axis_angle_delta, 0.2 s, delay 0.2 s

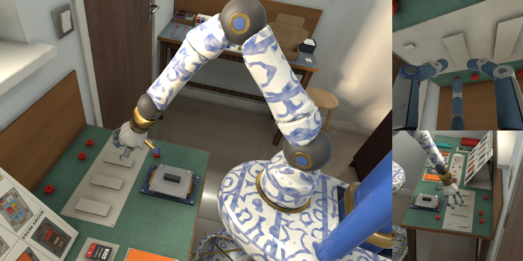R 583 13 70, 41 -1 -91, 55 80 23, 36, tips 0 -26 147, 23 13 146, -22 13 146. Base. Camera 213 526 737, 18 -72 -66, -93 -35 13

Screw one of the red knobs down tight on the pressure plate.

position: 9.8 -1.2 -0.7; rotation: 0.32 0.63 -0.71 11.0; gripper: 3.7; thumb: 0.0 0.0 0.0; index: 0.0 0.0 0.0; middle: 0.0 0.0 0.0
base: 0.0 0.0 0.0
